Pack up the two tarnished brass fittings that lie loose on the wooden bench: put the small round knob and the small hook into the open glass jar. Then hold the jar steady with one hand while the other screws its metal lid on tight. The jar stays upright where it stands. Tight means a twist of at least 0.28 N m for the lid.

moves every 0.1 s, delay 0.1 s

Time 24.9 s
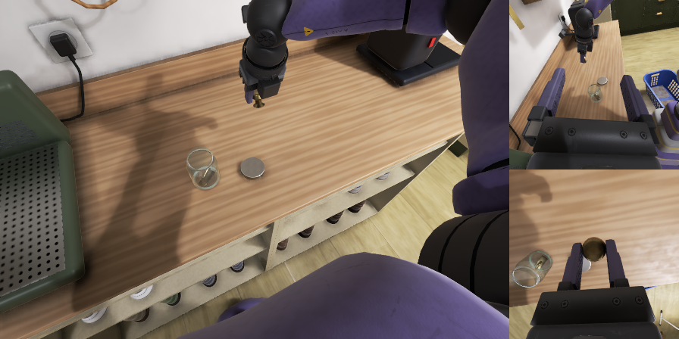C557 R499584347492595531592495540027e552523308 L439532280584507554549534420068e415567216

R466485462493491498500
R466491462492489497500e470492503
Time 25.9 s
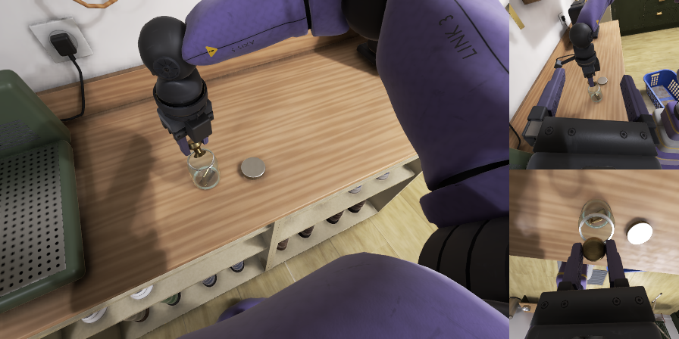C557 R473587319494600506574500568027e529522310 L439532280584507554549534420068e415567216

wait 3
R502500500
R503500501
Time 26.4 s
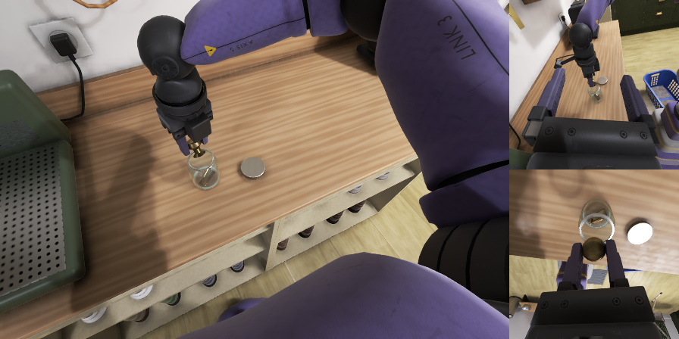C557 R473587319494600506574500568027e529522310 L439532280584507554549534420068e415567216

R503500501
hold
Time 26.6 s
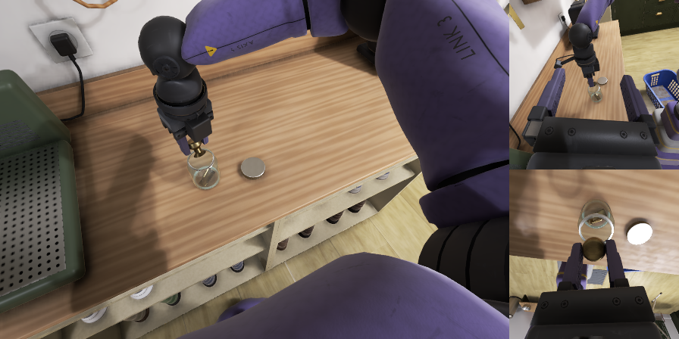C557 R473587319494600506574500568027e529523310 L439532280584507554549534420068e415567216

hold
R501504500
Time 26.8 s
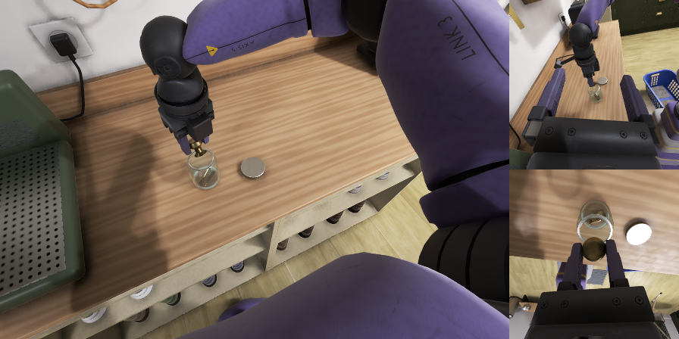C557 R473587319494600506574500567027e529523310 L439532280584507554549534420068e415567216

R501510501
R502514501
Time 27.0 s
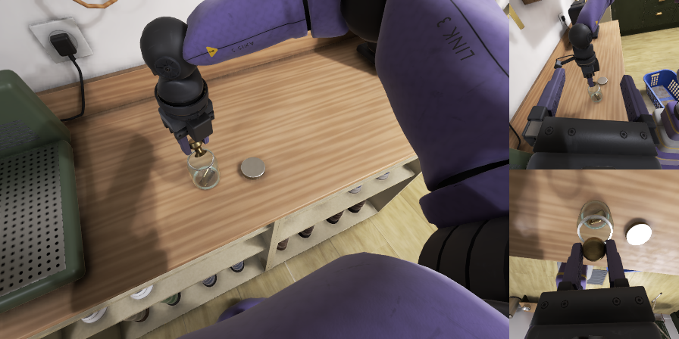C557 R473588320494600506574500567027e529523311 L439532280584507554549534420068e415567216

R502514500500500500514
R502509499
